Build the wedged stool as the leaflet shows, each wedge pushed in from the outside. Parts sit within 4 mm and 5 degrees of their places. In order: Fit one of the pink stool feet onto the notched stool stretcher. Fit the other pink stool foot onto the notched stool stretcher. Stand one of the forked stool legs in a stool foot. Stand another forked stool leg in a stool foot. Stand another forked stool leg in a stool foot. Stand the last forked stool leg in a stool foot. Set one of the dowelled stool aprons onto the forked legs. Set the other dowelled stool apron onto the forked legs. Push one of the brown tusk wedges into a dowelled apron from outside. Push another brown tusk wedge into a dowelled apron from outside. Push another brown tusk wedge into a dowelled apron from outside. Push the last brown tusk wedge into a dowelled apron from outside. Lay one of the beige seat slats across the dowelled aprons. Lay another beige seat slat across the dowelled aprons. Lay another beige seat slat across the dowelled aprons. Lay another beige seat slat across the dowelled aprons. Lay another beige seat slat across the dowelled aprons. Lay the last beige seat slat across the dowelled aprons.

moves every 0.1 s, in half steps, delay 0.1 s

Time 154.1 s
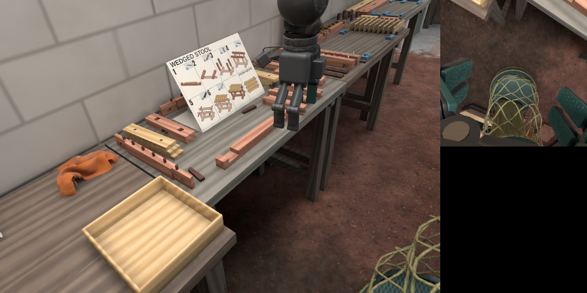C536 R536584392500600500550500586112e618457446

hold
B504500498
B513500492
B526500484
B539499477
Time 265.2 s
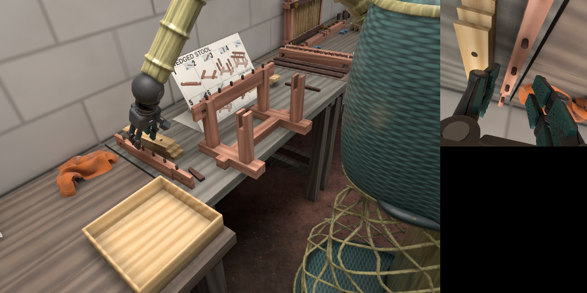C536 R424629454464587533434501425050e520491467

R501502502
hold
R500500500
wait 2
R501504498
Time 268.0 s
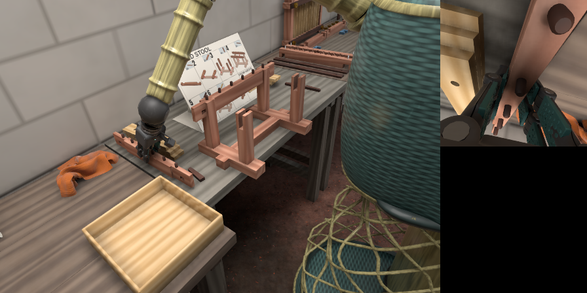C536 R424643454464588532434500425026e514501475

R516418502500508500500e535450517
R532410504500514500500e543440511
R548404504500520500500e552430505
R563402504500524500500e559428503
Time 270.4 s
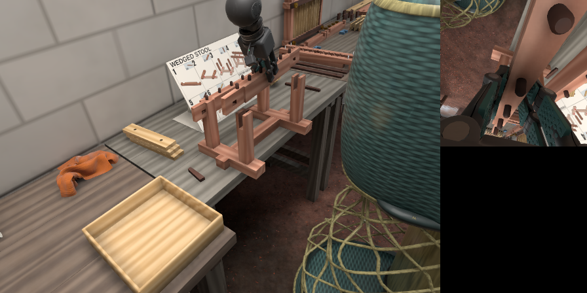C536 R533589465531588537424499565026e579450492

R510518501
R502508499
hold
hold
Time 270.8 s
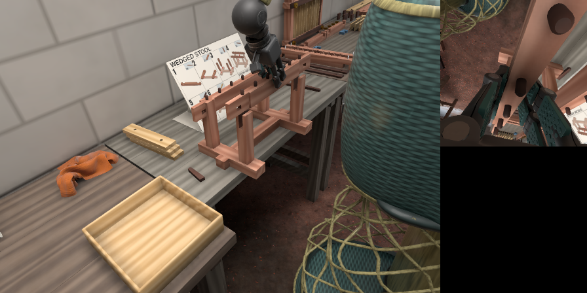C536 R535593465533587536426500568026e577451492

R502500499499500502500
R502502499
R502504499
R500508500
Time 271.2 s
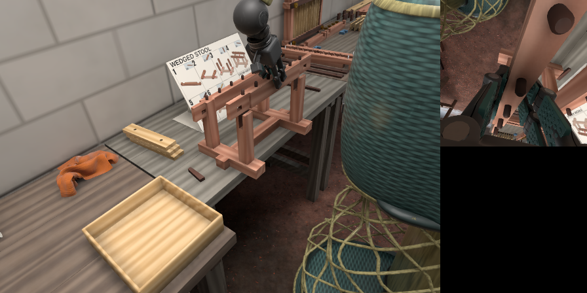C536 R536593465532588536426499568026e578451491

R498512499
R498512499
R501506498
hold
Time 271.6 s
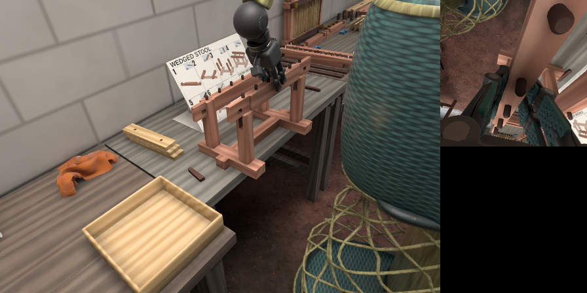C536 R535596465532588536426499568026e575451490

hold
hold
R500504500
R500514500
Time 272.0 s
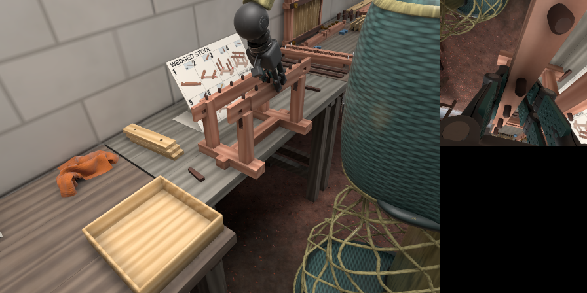C536 R536596465532588536426499568026e575452490

R501526498
R499534498
R499536498
R500532500
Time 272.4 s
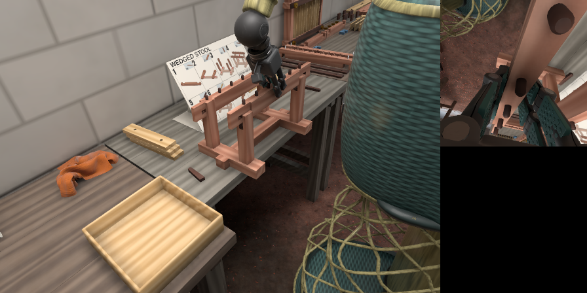C536 R535604465532588536426499568026e568454488

R502522501e477512502
R501512498e486508505
R501504498e494504500
hold
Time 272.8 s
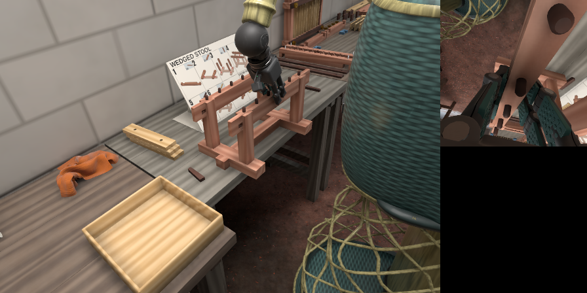C536 R535607465532588536426499568026e565456488

hold
R500500500
R500502500498500499524
hold
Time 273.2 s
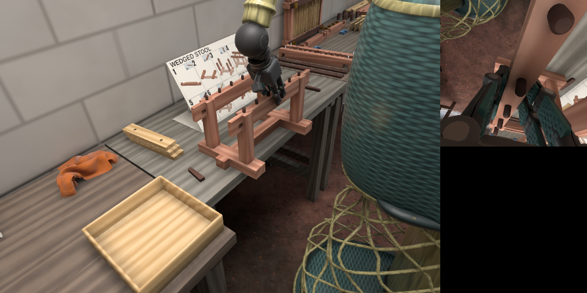C536 R535607465532588536426499568026e564456488

R500500500500500500500
hold
hold
hold
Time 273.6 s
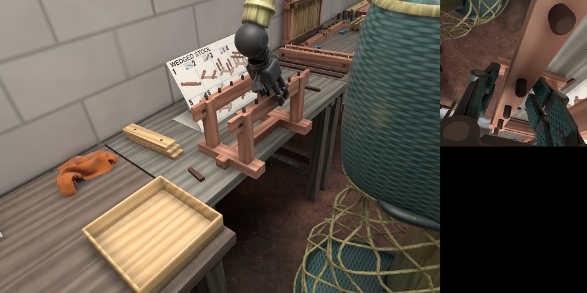C536 R535607465532588535426500568050e564456488

R500492500
R500482500
R501466498
R499452498
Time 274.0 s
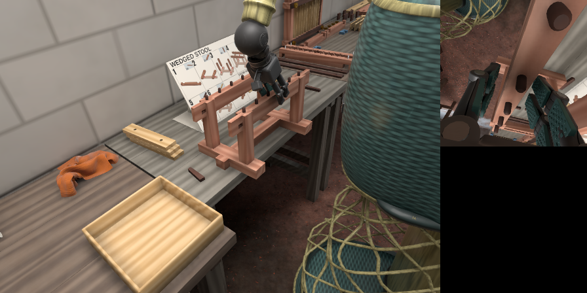C536 R535605465532588535426500568050e568454489

R491440496499496502500
R482438489497488503500
R458442472493472504500
R434452458488456507493e512504526
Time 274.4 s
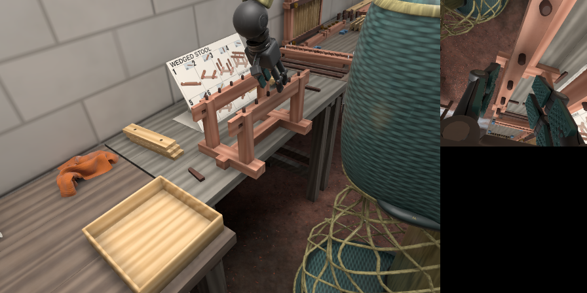C536 R533592463528589536422500562050e578450492

R413466446483444508500e487516534
R400480439479436509500
R395492434476432506500
R393500433476430504500
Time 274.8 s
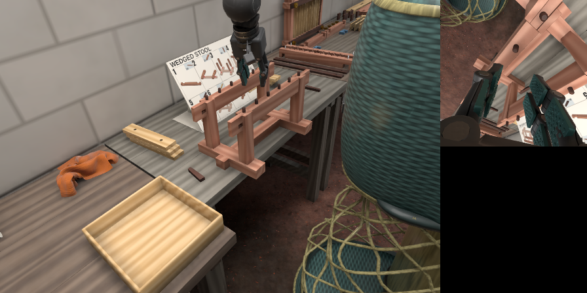C536 R511585449506595529401501517043e572456500

R395510434475432502500e422562552
R397520434475432500500e412576554
R404536440478438496500
R417554447481446495500
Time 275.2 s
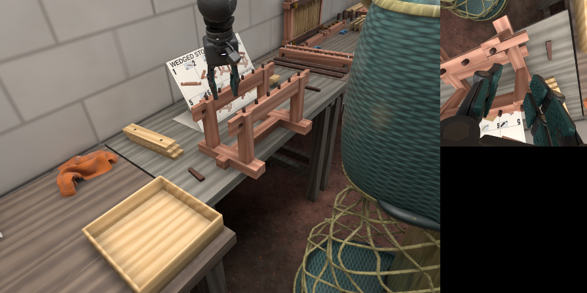C536 R491587436497599515404501473043e553470509

R437576457485456496500
R454596470488468497500e419578508
R470614480492480500500e426574497
R481626487494486498500e431568488
